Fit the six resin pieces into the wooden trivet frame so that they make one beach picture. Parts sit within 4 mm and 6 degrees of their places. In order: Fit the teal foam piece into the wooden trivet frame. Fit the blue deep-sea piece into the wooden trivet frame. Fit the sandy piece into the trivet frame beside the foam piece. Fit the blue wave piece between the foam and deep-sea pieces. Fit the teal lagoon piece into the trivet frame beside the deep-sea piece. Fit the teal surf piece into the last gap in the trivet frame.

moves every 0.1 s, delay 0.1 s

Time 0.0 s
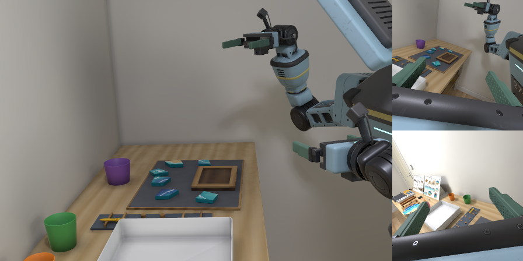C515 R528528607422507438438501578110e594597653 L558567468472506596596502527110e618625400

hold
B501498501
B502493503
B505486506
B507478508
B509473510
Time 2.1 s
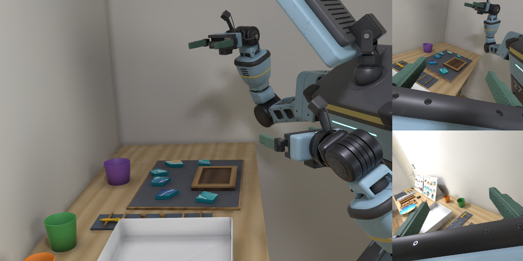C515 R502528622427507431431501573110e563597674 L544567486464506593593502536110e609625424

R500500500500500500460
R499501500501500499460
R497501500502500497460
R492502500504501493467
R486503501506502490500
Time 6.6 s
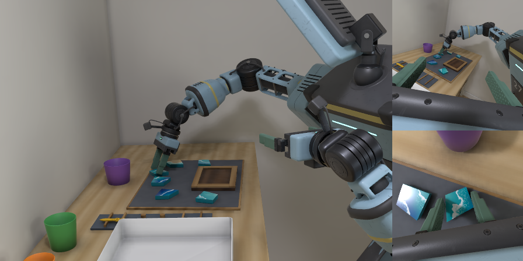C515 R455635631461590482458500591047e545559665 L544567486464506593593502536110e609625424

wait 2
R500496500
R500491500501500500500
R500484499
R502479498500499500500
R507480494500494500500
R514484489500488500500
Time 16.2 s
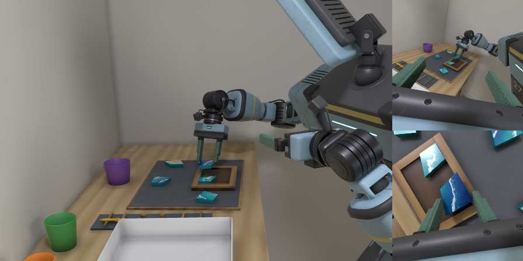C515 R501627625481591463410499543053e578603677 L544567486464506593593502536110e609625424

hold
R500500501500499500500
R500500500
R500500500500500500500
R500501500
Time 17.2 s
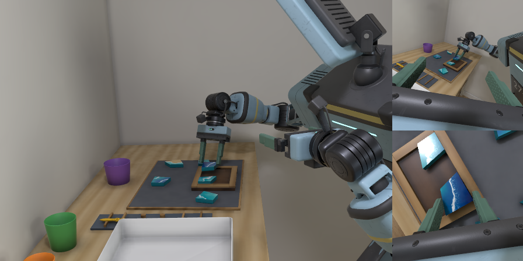C515 R503629627481591463409498542053e580605677 L544567486464506593593502536110e609625424

R500505500
R499504500
R499504501
R499503501
R499503501
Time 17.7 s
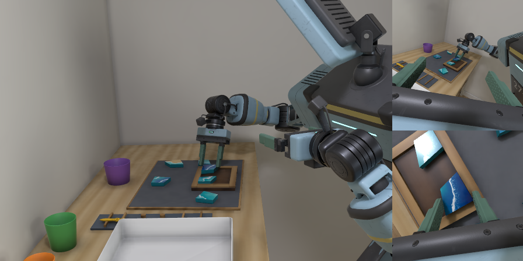C515 R502632627481591463409498542053e581605676 L544567486464506593593502536110e609625424

hold
R500501500
hold
hold
R500500500500500500510
R500500500500500500507
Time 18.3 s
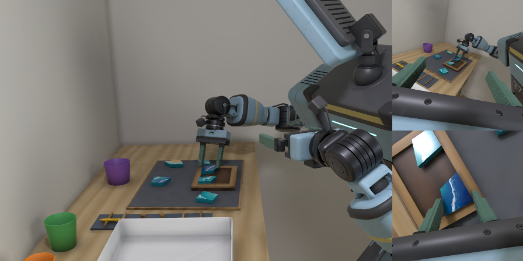C515 R502633627481591463409498542054e581606676 L544567486464506593593502536110e609625424

hold
hold
hold
R500498500
R500495500
R500490501501499501500
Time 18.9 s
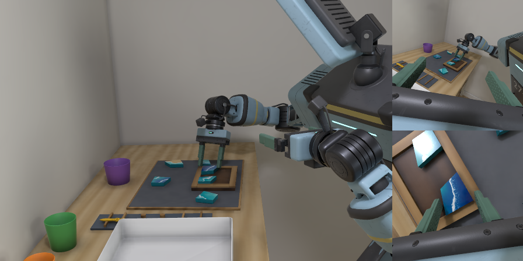C515 R502632627481591463409498542060e581606676 L544567486464506593593502536110e609625424

R498487502502497501506
R493488505504494501500
R488490509507490501500
R483495513509487501500
R479498516509486501500
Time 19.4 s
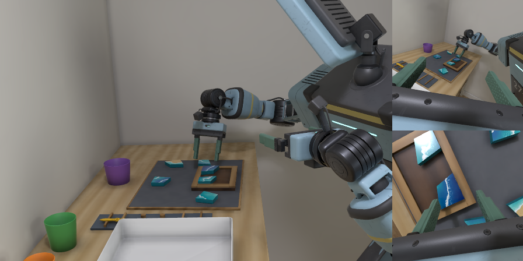C515 R498626631484594470404493528066e574597678 L544567486464506593593502536110e609625424

R477500518509486501500
R477500518509486501500
R477500518509486500500
R477501518509486500500
R478501518509485500500
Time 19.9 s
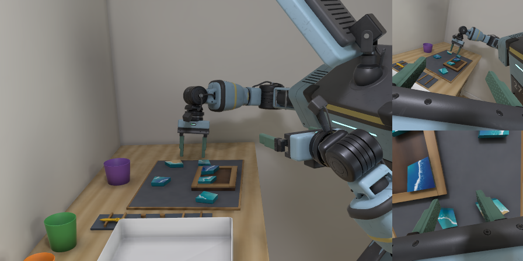C515 R485626641491598483400491500066e563579677 L544567486464506593593502536110e609625424

R478502518508485499500
R477503517508485499500
R477504517508485499500
R480504516508486498500
R483505514507487498500
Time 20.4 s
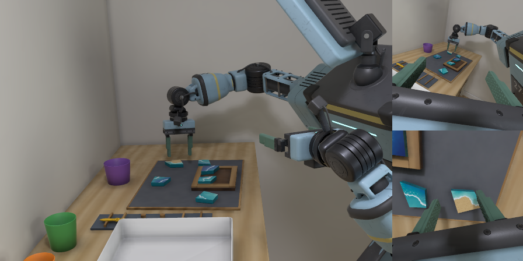C515 R474628651497600496404496471066e550561668 L544567486464506593593502536110e609625424

R489504509505490499500
R494502504503494499500
R498501502
R500500501500499500500
hold
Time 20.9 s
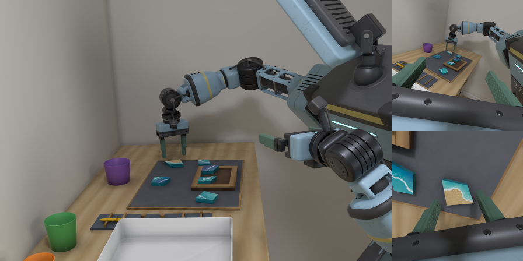C515 R470629654500600501408500461066e545558665 L544567486464506593593502536110e609625424

R500500500
R500501500
R500505500
R501510500
R501513500
R500514500
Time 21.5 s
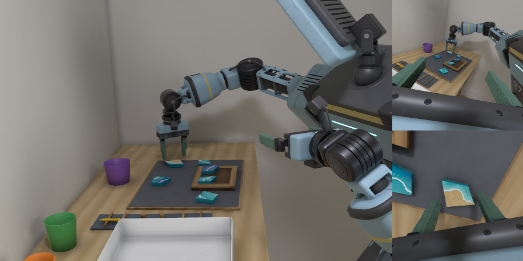C515 R471631654500600501408500461066e545559665 L544567486464506593593502536110e609625424

R500512500
R500507500
R500503500
hold
R500500500
